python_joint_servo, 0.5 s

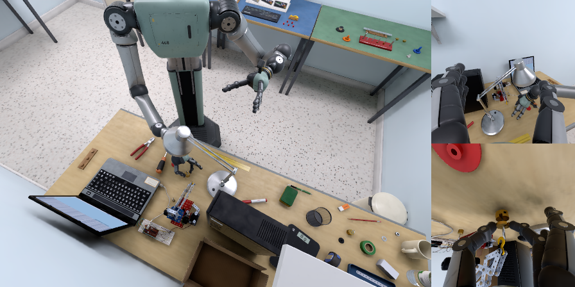R joints 14 5 -28 83 -19 -59 -69, 606 -10 38, 48 25 -84, -48 88 0, 21, tips 0 -21 145, 23 78 145, 0 18 146, -23 78 145. L joints -6 38 39 136 -63 11 152, 483 247 494, 67 -73 -7, -74 -66 -13, 126, tips 0 76 145, 23 -74 147, 0 -74 147, -23 -74 147. Torso joints 822. Base. Camera 997 87 1073, -48 7 -88, 9 100 3
right.servo_j([0.253, 0.079, -0.483, 1.446, -0.340, -1.028, -1.213])
right.gripper.move(0.021)
right.move_thumb(0.000, -0.021, 0.145)
right.move_index(0.023, 0.078, 0.145)
right.move_middle(0.000, 0.018, 0.146)
right.move_ring(-0.023, 0.078, 0.145)
left.servo_j([-0.099, 0.667, 0.678, 2.367, -1.107, 0.199, 2.649])
left.gripper.move(0.126)
left.move_thumb(0.000, 0.076, 0.145)
left.move_index(0.023, -0.074, 0.147)
left.move_middle(0.000, -0.074, 0.147)
left.move_ring(-0.023, -0.074, 0.147)
torso.move(0.822)
base.move(0.000, 0.000, 0.000)

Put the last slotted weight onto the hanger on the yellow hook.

right.servo_j([0.444, 0.041, -0.327, 1.149, -0.656, -0.895, -1.319])
right.gripper.move(0.006)
right.move_thumb(0.000, -0.012, 0.142)
right.move_middle(0.000, 0.006, 0.142)
left.servo_j([-0.100, 0.667, 0.680, 2.368, -1.107, 0.201, 2.650])
